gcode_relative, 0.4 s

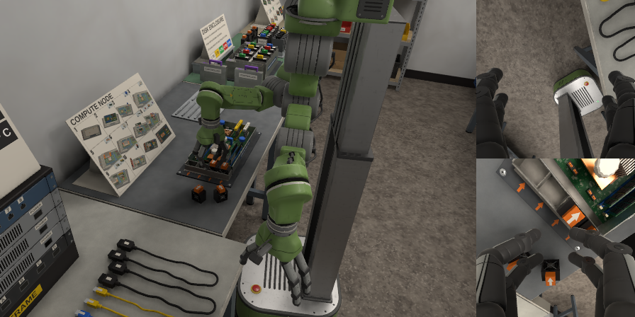R 349 95 91, 0 0 -100, -80 -60 0, 34, tips 18 -25 147, 18 24 147, -18 25 147, -18 -25 147. L 115 608 179, 0 0 -100, 81 -58 0, 126, tips 18 74 147, 18 -74 147, -18 -74 147, -18 74 147. Base. Camera 157 1145 863, 8 -81 -58, -99 -12 4

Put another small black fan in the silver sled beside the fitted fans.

T1 G91 G1 X-13.7 Y38.8 Z0.5 A-0.1 B0.2 C-34.8 S33.6
